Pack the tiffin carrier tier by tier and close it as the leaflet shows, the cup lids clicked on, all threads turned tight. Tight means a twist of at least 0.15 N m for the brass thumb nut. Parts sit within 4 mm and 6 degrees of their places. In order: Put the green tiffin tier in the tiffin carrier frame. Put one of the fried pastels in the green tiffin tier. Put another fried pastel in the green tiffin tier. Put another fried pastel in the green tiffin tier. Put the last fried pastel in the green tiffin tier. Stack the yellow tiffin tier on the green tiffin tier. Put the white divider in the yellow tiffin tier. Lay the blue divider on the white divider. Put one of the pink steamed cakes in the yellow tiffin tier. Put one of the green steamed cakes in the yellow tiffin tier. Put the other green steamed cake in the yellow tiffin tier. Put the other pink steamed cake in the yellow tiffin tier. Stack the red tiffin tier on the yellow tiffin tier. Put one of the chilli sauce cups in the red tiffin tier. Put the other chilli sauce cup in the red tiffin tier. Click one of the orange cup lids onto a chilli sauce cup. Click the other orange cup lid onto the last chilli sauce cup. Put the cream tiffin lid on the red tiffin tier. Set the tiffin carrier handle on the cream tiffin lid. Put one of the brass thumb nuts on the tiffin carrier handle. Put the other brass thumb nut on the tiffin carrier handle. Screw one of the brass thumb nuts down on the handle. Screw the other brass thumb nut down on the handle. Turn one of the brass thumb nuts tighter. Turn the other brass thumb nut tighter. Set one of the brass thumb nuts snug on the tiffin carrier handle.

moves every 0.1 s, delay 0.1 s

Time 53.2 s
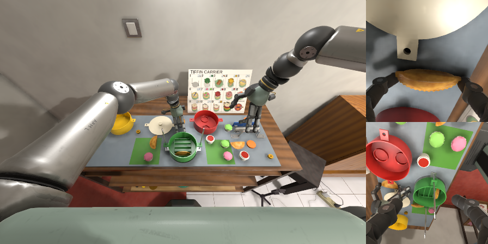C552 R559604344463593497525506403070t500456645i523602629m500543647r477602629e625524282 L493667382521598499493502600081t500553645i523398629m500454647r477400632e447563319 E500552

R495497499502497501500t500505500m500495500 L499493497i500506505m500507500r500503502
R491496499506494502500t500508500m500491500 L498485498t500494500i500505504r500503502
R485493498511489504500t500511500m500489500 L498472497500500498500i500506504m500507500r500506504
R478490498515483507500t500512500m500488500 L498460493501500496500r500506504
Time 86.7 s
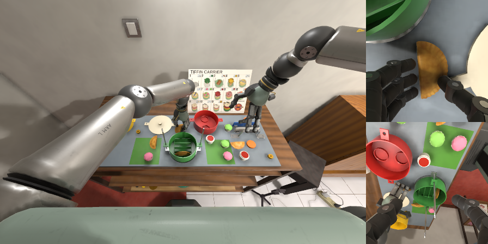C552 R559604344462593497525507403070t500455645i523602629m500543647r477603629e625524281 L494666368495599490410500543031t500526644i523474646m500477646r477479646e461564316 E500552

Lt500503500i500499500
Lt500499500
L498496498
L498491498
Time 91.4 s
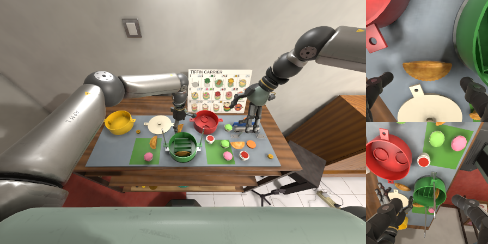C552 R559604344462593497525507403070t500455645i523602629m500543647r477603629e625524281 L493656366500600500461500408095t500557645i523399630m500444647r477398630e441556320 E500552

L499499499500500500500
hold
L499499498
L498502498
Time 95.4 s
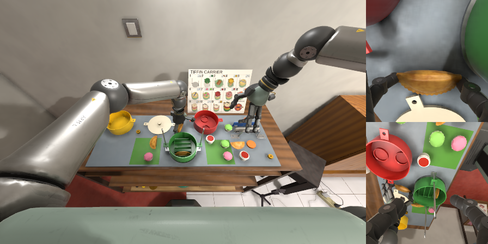C552 R559604344462593497525507403063t500459645i523602629m500539647r477603629e625524281 L492664366501600501459501409079t500550645i523409639m500454646r477411640e442562320 E500552

R495498498502497501500t500512500m500488500 L498451495504520495500
R491496498506494502500t500512500m500488500 L498444493505526494500
R484493498511489504500t500506500m500496500 L498440493506530493500
R478490499515483506500t500505499i500498502m500494499r500497502 L499439494506530492500
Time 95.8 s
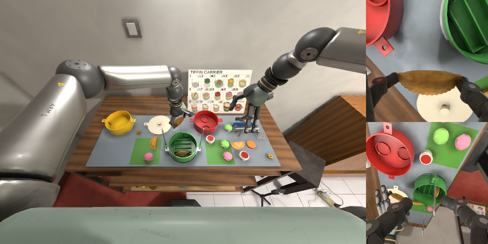C552 R556604344460592500531513406037t500472645i523602629m500526647r477603629e625524281 L493642364509599506433511427079t500550645i523409639m500454646r477411640e430548320 E500552

R473488499519479508500t500502500i500501500m500498500r500501500 L499439494506530492500e473465490
R469486499523476509500t500505500m500496500r500501499 L499440495506531493500e477464488
R468485499525476508500t500503499i500499501m500496499r500501500 L499451494507531493500
R467485499527476507500t500501500i500499500m500499500r500501500 L499463494509532493500
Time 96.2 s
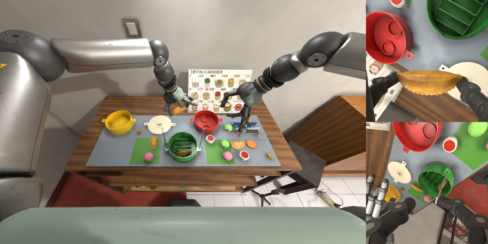C552 R544598344448585512555543429029t500475645i523603629m500522647r477602629e629527277 L493616362524597509409525466079t500550645i523409639m500454646r477411640e417532315 E500552

R466486499527477506500t500501500m500499500 L498480493511532493500
R466487499528478505500t500504499i500498502m500495499r500498502e502505498 L498492494513532493500
R466486499529479504500t500501500i500502499m500499500r500500499e502504499 L498500494514531493500
R467486499530480504500t500502500i500501500m500498500r500501499e501505501 L498501493516530493500
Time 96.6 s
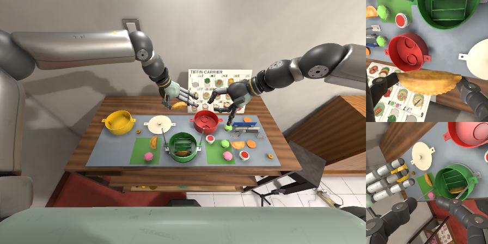C552 R530592345436573524568568475024t500478645i523601630m500519646r477601631e631529275 L493609360538592511408536517079t500550645i523409639m500454646r477411640e406528310 E500552

R468487499529482503500t500500501i500501499m500502501r500502498 L499500493517530494500
R470489499527484502500r500504497 L499499493518529494500e482504491
R472495502521488502500 L499500493520529494500e481505490
R474502504514492502500r500502498 L499499494521528495500e481506490
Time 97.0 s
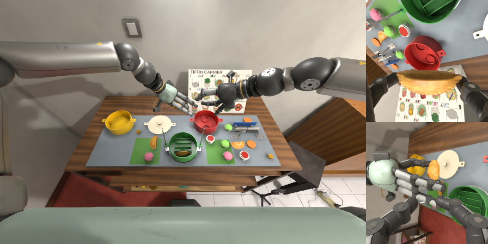C552 R516587345426558533566571523024t500478645i523602629m500520647r477602630e631531276 L493609358552584514430532563079t500550645i523409639m500454646r477411640e396530306 E500552

R480506505507496501500 L499497494522526495500e483506490
R486507505 L499493493523525496500
R493504502 L499489492525524496500
L500487492526524496500
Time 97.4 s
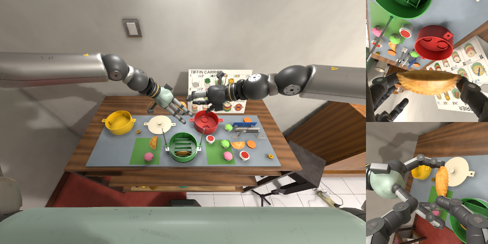C552 R508590348423555534564569533025t500478645i523603629m500520647r477603629e627532283 L494607355563575519462508592079t500550645i523409639m500454646r477411640e388532301 E500552

L500486493526524496500
L500486494525523497500
L500488495523520497500
L499490496520517497500
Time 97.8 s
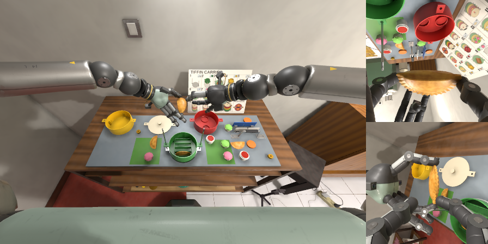C552 R508590348423554535564570533025t500478645i523603629m500520647r477603629e627532284 L494601353574564522495473596079t500550645i523409639m500454646r477411640e380534295 E500552

L499493496514512498500e497499496
L500495496508508499500e500498499
R500499498 L501497498504504499500
hold
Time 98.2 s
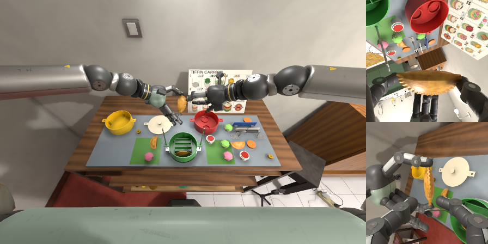C552 R508590348423554534564570532025t500478645i523603629m500520647r477603629e627532284 L494598352579558520510455589079t500550645i523409639m500454646r477411640e378534293 E500552

hold
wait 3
R501499499 L501499499
hold
hold
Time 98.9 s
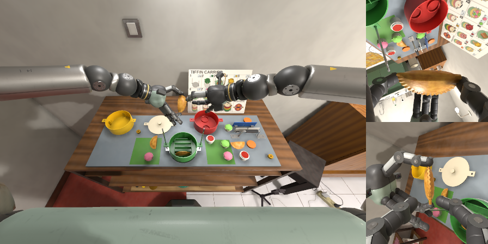C552 R509590348423554534564570532025t500478645i523603629m500520647r477603629e627532283 L494599352579557520510455589079t500550645i523409639m500454646r477411640e378535293 E500552

hold
R495503499502502499500
R490507500503504499500
R487509502502504499500
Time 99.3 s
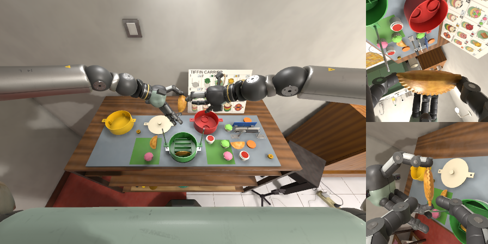C552 R507591348425554537565568532025t500478645i523603629m500520647r477603629e626532284 L494599352579557521510455589079t500550645i523409639m500454646r477411640e378535293 E500552

R487509504501504499500
R488507504
R490506503
R495503502501500500500
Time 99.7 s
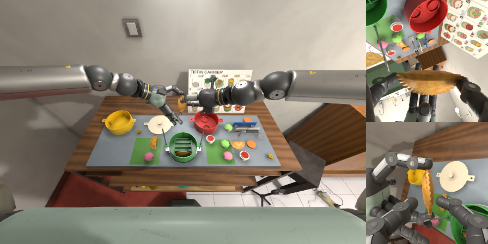C552 R502595350427555541567567530025t500478645i523603629m500520647r477603629e622532290 L494599352579557520510455589079t500550645i523409639m500454646r477411640e378535293 E500552

hold
hold
hold
R502498499
R504497499
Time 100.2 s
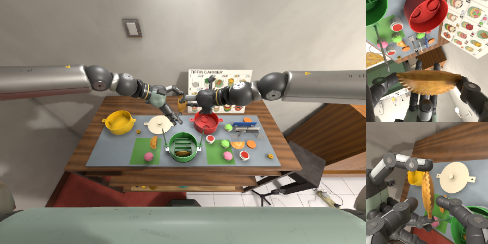C552 R501595351427554541567567531025t500478645i523603629m500520647r477603629e621533291 L494599352579557520510455589079t500550645i523409639m500454646r477411640e378535293 E500552

R503497499
hold
hold
hold
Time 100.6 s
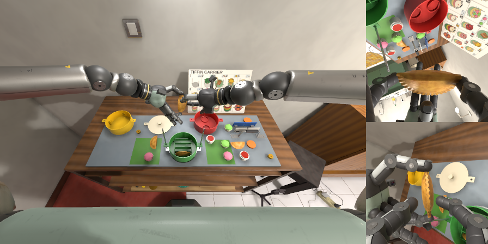C552 R502595351427554541567567531025t500478645i523603629m500520647r477603629e621533290 L494599352579557520510455589079t500550645i523409639m500454646r477411640e378535293 E500552

Rt500505500m500496500
Rt500506500m500495500
Rt500506500m500495500
Rt500506500m500495500
Rt500506500m500495500
Rt500506500m500495500
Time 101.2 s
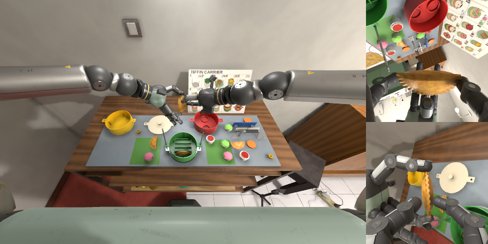C552 R502595351427554541567567531014t500484645i523603629m500515647r477603629e621533290 L494599352579557520510455589079t500550645i523409639m500454646r477411640e378535293 E500552

Rt500506500m500495500
Rt500506500m500494500
Rt500502499m500498499
Rt500504498i500497503m500493497r500496503
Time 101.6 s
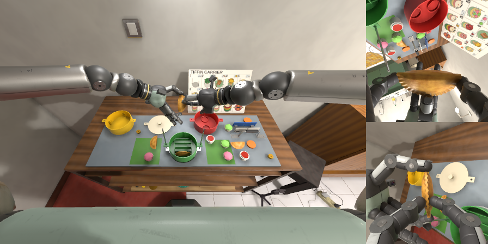C552 R502595351427554541567567531004t500489646i523603629m500511648r477603629e621533290 L494599352579557520510455589079t500550645i523409639m500454646r477411640e378535293 E500552

Ri500494505m500493496r500494505
Rt500505498i500494505m500491497r500494505
Rt500505498i500495504m500492497r500494505
Ri500494504r500494505
